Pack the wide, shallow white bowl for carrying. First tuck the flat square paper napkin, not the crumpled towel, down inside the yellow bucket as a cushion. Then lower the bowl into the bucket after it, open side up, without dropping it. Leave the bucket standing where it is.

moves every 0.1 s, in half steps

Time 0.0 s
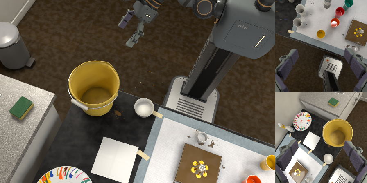C564 R507690398446576463476529593106e530684491 L696721338501591458400499497106e764686403

R501498503 L501498503
R499498502
R495498497497498501500
R486496491496496500500
R474494481493494501500
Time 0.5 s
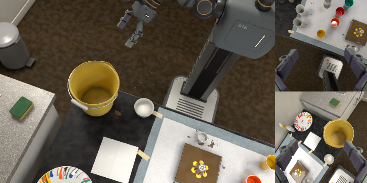C564 R505690396447575461475531592106e529686490 L696721338501591458400499497106e764685404

R460494473490494502500 L502500501
R446498464488492503500
R434502456485490504500
R423508451483490503500e460590444
R413520444482490505500e461600431
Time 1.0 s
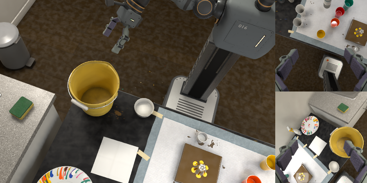C564 R492690388449570450469539587106e524695484 L697721338500591458400499497106e764686403

R407534439485492504500e466608420
R401554432489492506500e477606417 Le500498500
R404576427493494506500
R412600419497494505500
R424622412503494503500
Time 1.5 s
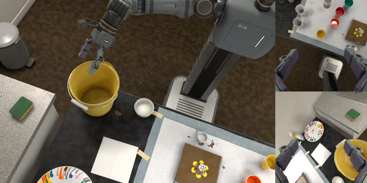C564 R471706372451566443463543582106e519718465 L696721338501591458400499497106e764686403

R442644407508492502500
R463664399514490502500
R489678396521488503500
R517684393525484503500
R543686392527480504500
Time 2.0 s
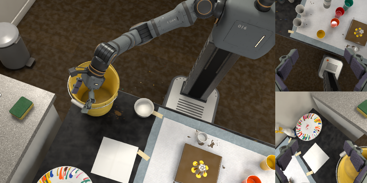C564 R466742350456573448455532583106e528740441 L696721338501591458400500497106e764686403

R569680395530476503500
R588670400531474505500
R602656408531472505500
R611638417531470505500
R612618429527470504500
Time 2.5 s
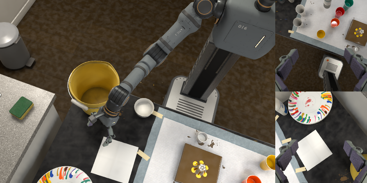C564 R485778329463583458437512577106e545753422 L696721338501591458400500497106e764686403

R606596439524470505500
R593578451518474504500
R579558464515478505500
R558540474510484502500
R537522486506490501500
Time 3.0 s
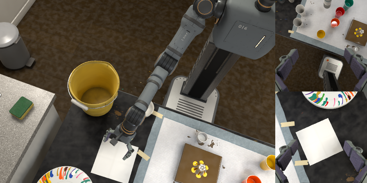C564 R503793319467587463425500566106e558756413 L697721338501591458400499497106e764686403

R516510494
R504502502
hold
hold
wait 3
R500496504
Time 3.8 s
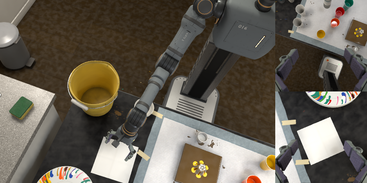C564 R504794319468587463424500565106e559756412 L697721338501591458400499497106e764686403

hold
hold
hold
R500502504500500500460
R499530502500502500460
R498564499503502499460
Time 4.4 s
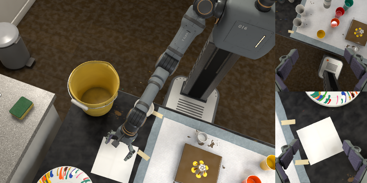C564 R504796319468587463425500566097e559757413 L697721338501591458400499497106e764686403

R496600498503504499460
R496616498501502498460
R501622503500502500472
R503614508
R505594509
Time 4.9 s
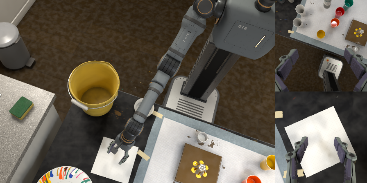C564 R504821319468588465426499567065e561755410 L696721338501591458400499497106e764687403

R504576511497498501500
R504556506
R502540505
R503522503
hold
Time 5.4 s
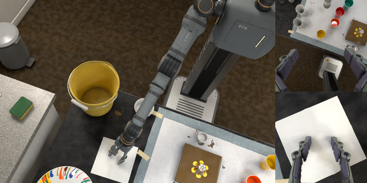C564 R504831319468587463425500566050e560749405 L697721338501591458400499497106e764687403

hold
hold
R502506505501500498490
R502506505501500498490
R504506506501500498490
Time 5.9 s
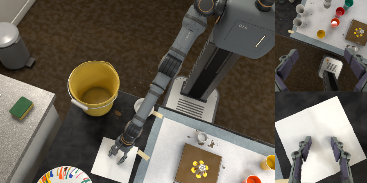C564 R504831319468587463425500566050e560748404 L697721338500591458400499497106e764686403

hold
R503506508501500498490
R503506508501500498490
R503506508501500498490
R503506508503500499490
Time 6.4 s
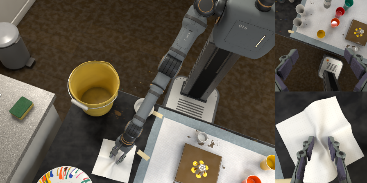C564 R504830319468587463425500566031e560749405 L697722338500591458400499497106e764686403

R503508508501500498490
R503508508501500498490
R500508509501500498490
R500508509503500499490
R501508507503500499492
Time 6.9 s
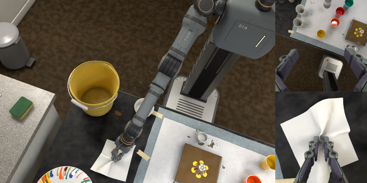C564 R504830319468587463425500566010e560748404 L697721338500591458400499497106e764686403

R503506508501500498494
hold
hold
hold
hold
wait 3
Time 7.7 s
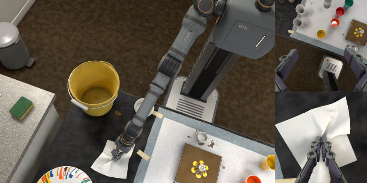C564 R504831319468587463425500566003e560749405 L697721338501591458400499497106e764686403

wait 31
R498480508503502497500
R494452508505504494500
R483410512504508491500
R476382518502508490500
R470368530500508491500
